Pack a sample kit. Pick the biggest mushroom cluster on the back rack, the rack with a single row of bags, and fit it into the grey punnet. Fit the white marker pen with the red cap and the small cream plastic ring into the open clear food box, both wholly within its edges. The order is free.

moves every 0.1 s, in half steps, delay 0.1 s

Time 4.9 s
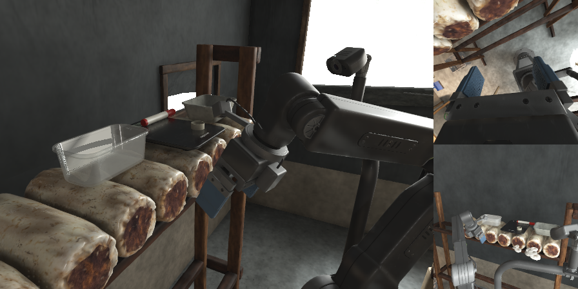C520 R508564359459589520562511578094

hold
R504500512496510502500
R511498528488528504500
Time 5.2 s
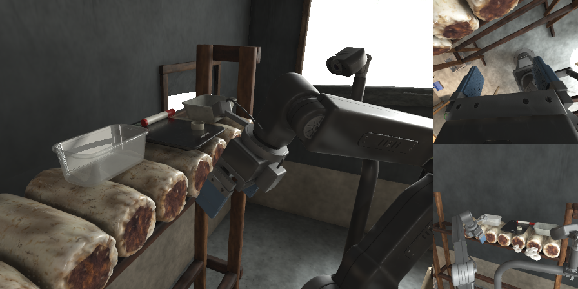C520 R508564359459589520563511577094

R519496548482546504500
R525496562476560506500
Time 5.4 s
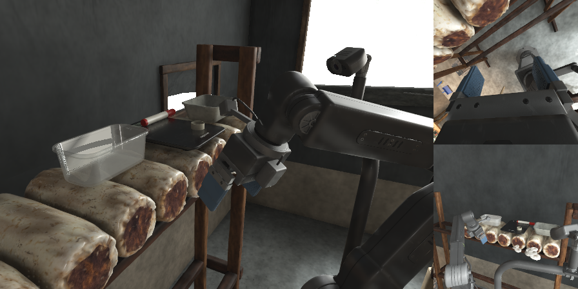C520 R509564363460589521572516567094

R527494569474568509500
R525494572476572508500
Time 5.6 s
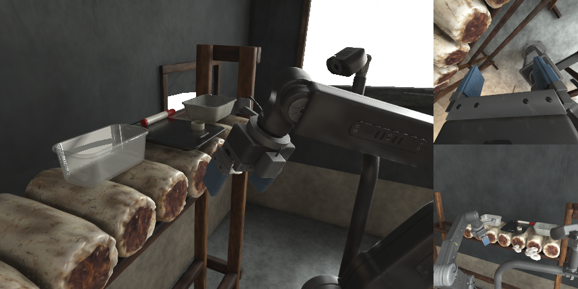C520 R512563370463590521585524547094

R525496574476572508500
R523498574476572510500
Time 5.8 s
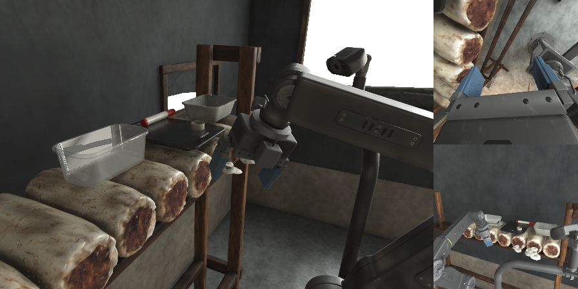C520 R515563377466591522593530520094

R523498574478572512500
R521498574480572512500
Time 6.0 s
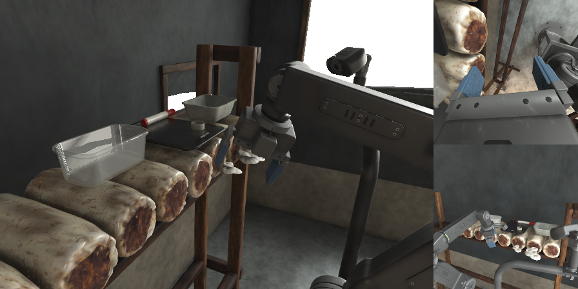C520 R517563385468592523593535492094

R522498576478572512500
R520500576478572512500
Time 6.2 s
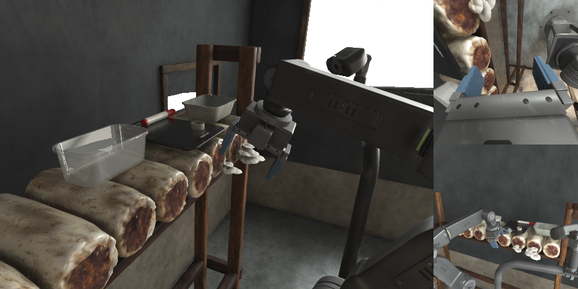C520 R520562393470592524586537464094

R518500576480572512500
R518500576480570514497
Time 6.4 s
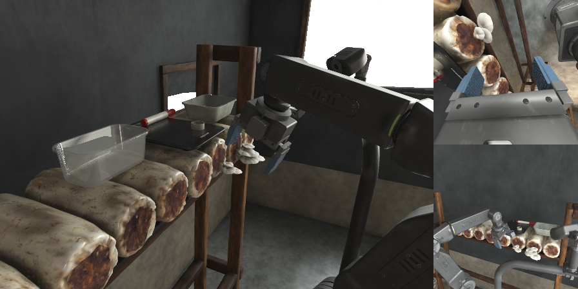C520 R521562400471593524575537446094

R516500576480570514500
R514502576482572514500
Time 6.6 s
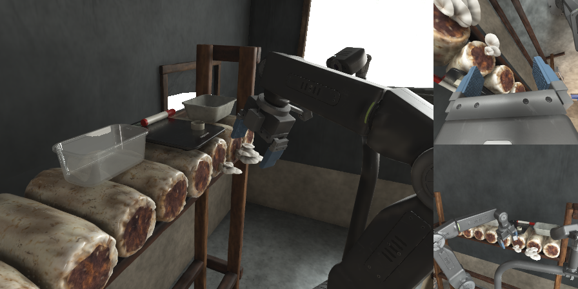C520 R523562408473593524556536425094

R514504576482572514500
R512504576480570516495
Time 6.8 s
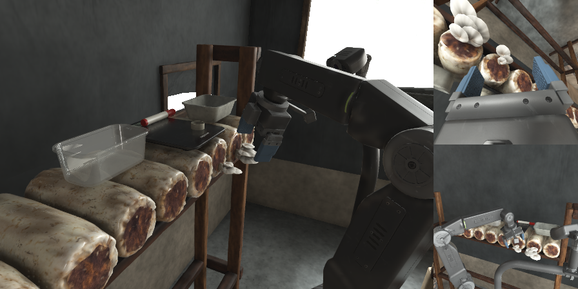C520 R525563418475594525525531408091

R510504576480570516500
R510504576482570516500
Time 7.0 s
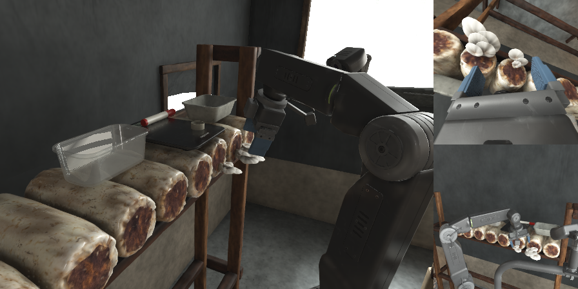C520 R526563426475594524498524403089

R509504566486560514500
R507502550488546512500
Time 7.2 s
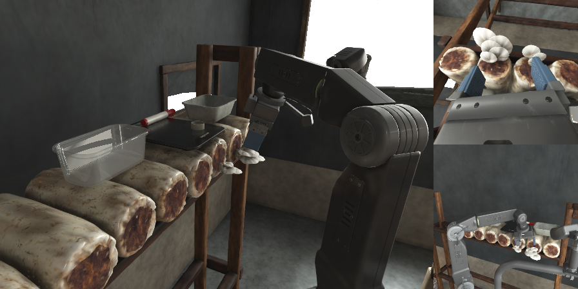C520 R527563434476594524472517405089

R505500530492528506500
R502500512498512502500
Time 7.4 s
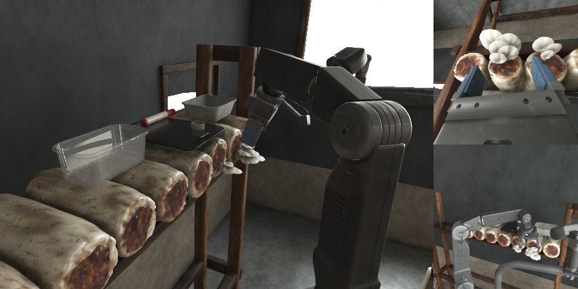C520 R528564439476594524458512410089

hold
hold
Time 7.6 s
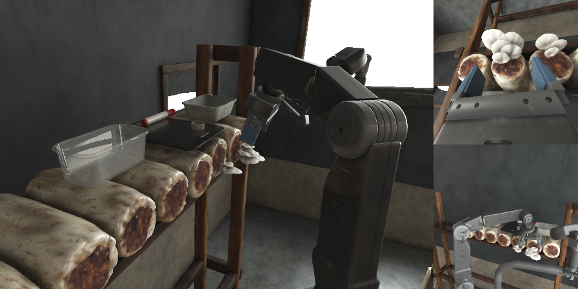C520 R528564440476594524455512411089

hold
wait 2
R494524502
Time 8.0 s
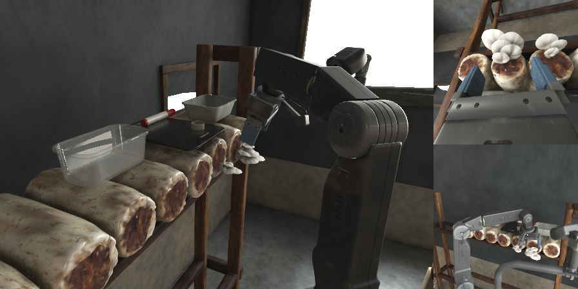C520 R528564440476594524455512411089

R488548506
R486560510
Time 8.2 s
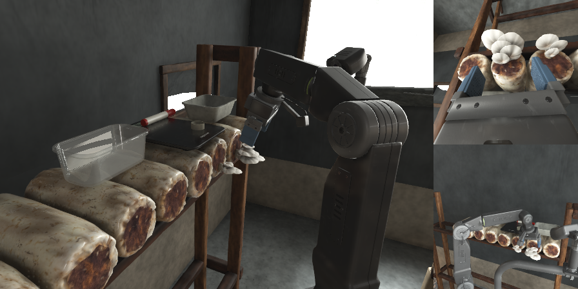C520 R528565440476594525456512411089

R486560510500500500497
R488552508500500500496
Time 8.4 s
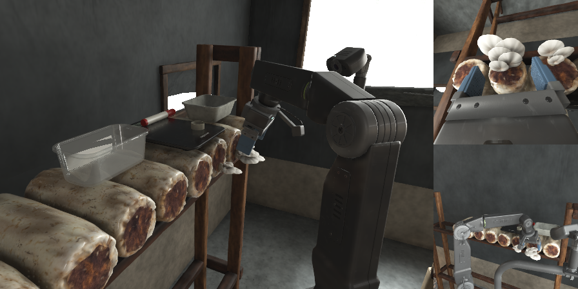C520 R526572441476594524456512411089

R490538506
R494520504
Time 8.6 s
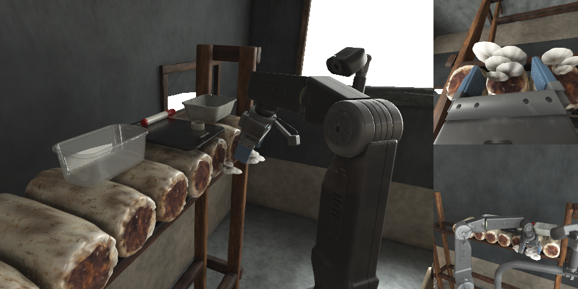C520 R525578442476594524456512411089

hold
hold
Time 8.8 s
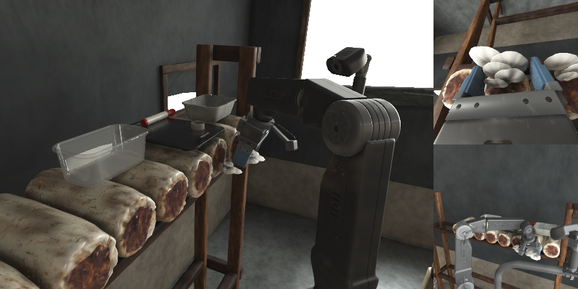C520 R524580442476594524456512411085

R500498500500500500497
hold
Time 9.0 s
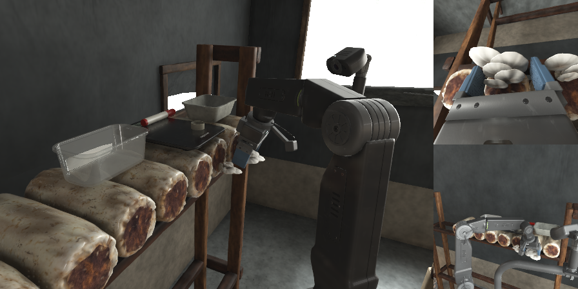C520 R524580442476594524456512411085

R500500500500500500497
hold
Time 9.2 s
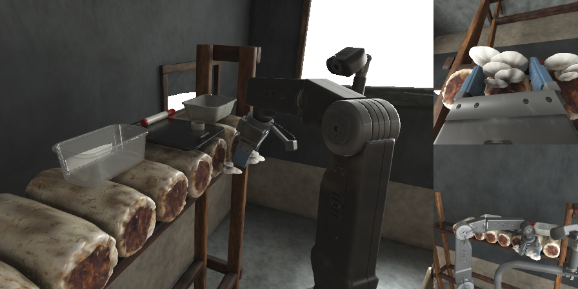C520 R524580442476594525456512411082

R500500500500500500497
hold
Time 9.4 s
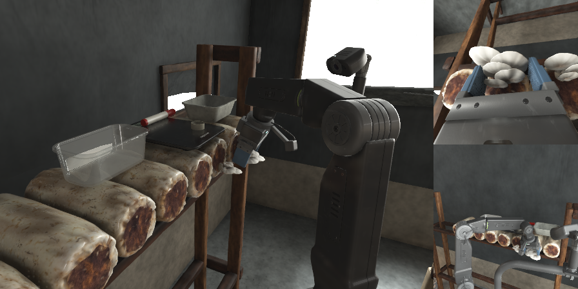C520 R524580442476594525456512411079

R500500500500500500497
hold
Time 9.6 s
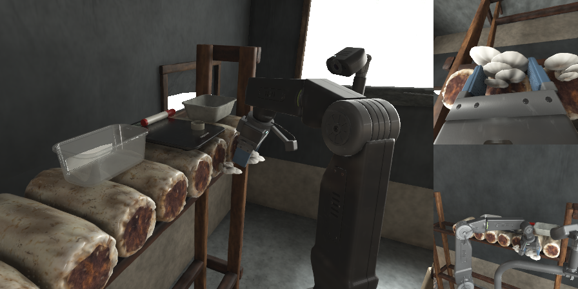C520 R524580442476594525456512411076

hold
R500500500500500500497
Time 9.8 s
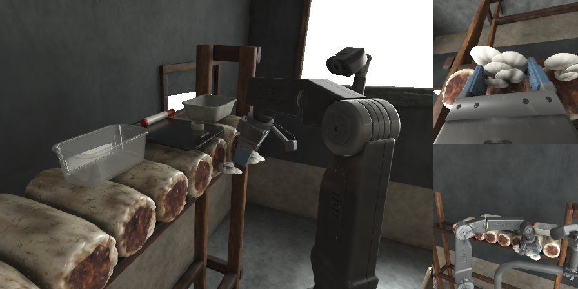C520 R524580442476594525456512411074

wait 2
R500500500504500498500
R500500500510500496500
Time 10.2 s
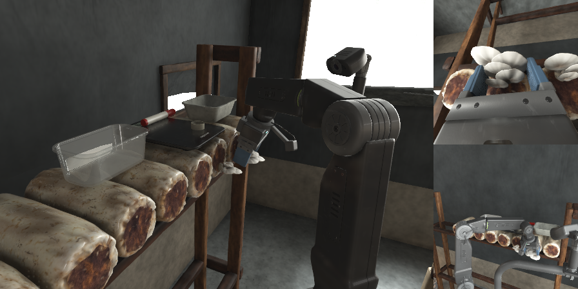C520 R524580442476594525456512411073

R500500502516500494500
R502500502520500492500
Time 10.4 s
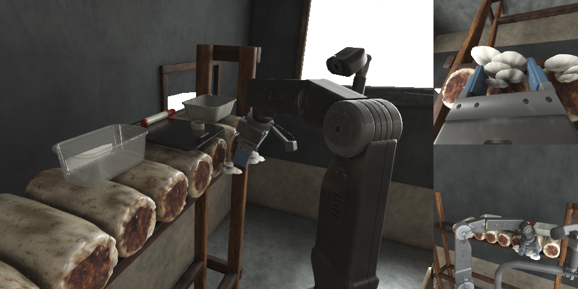C520 R524580442478593528456515412073

R500500500522500490500
R502500500522500490500
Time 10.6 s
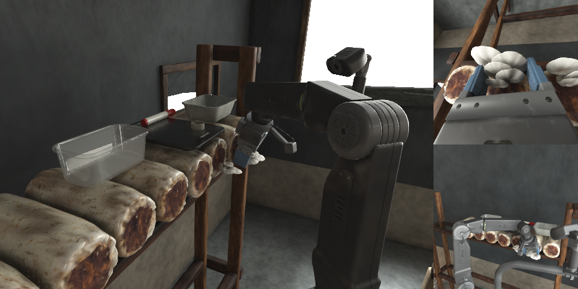C520 R524580443480592534456523413073

R508498498516500492500
R516494494510500494500
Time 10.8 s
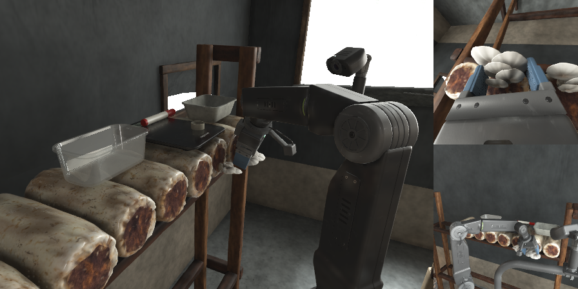C520 R524581443484589542458532415073

R522490490
R524490488502500500500
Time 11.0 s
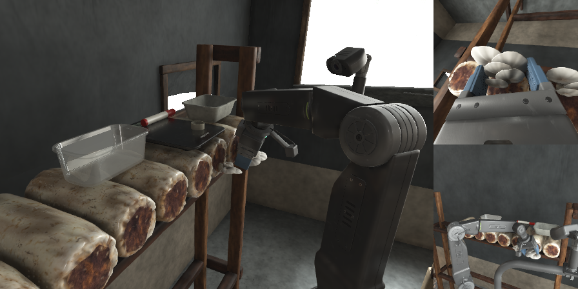C520 R526580442486588545459536417073

R516494492
hold
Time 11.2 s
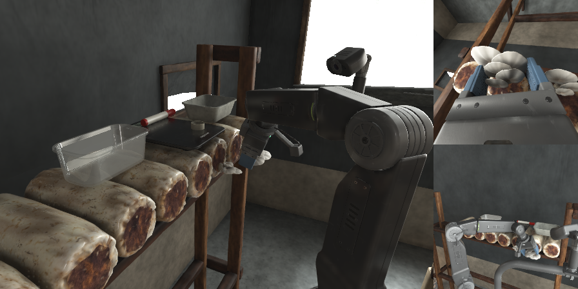C520 R528579441486588546459537417073

hold
hold
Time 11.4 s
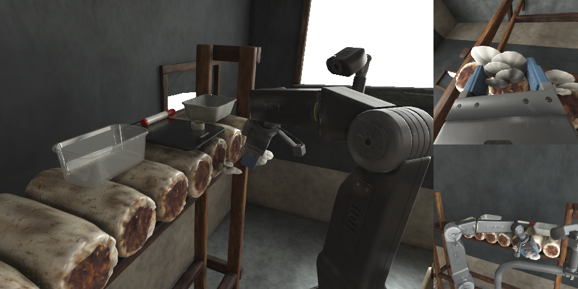C520 R529578440486588546459537417073

R502474500
R502446500
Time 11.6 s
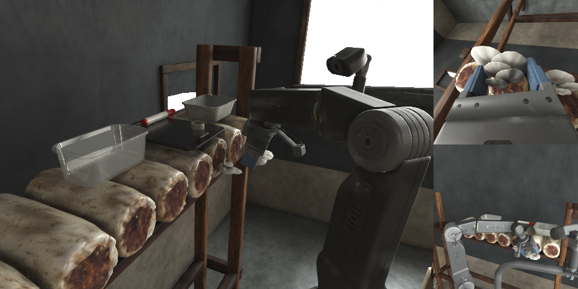C520 R529578440486588546459537417073

R502422500
R502408500
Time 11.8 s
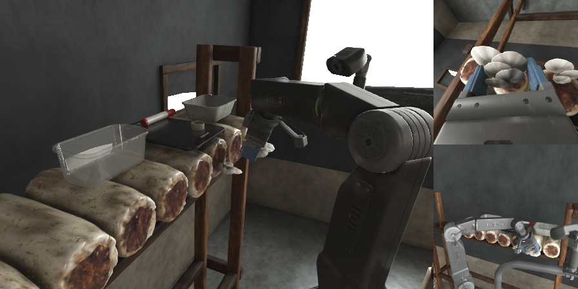C520 R530571440486588546458537417073

R494400508502500504500
R484402520502500510500
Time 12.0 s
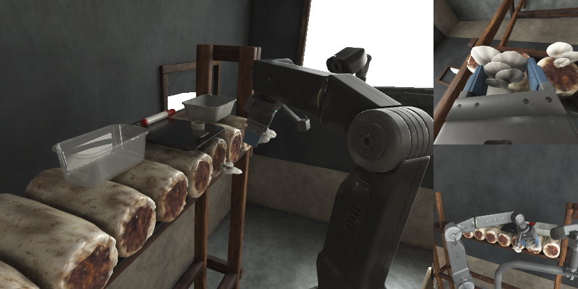C520 R530560440486588546458537417073

R473410537504498516500
R459420549506498518500
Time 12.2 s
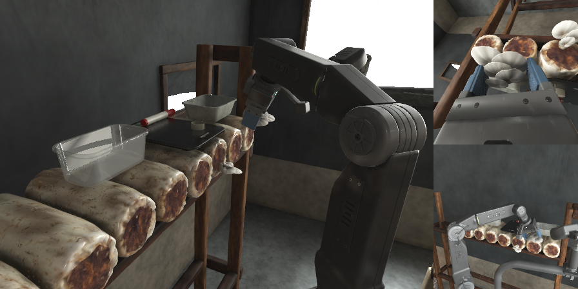C520 R527550443482586547457536417073

R445436559506498518500
R433452565504498516500
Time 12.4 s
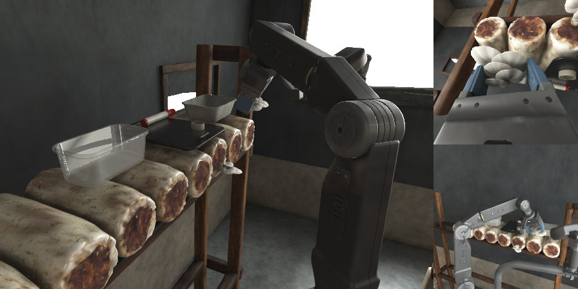C520 R523541449476584549455535418073

R425474568504500510500
R419488564
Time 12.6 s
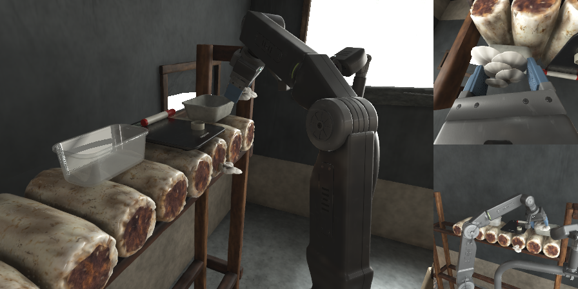C520 R515537456471582549454533418073

R419496564502500502500
R423500560
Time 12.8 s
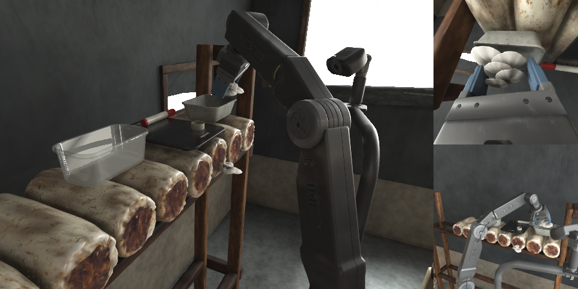C520 R506536463471582550453534418073

R437500549
R457498535
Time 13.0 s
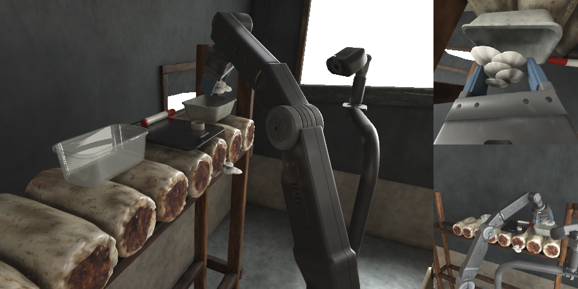C520 R498537469471582550453533418073

R478498516
hold
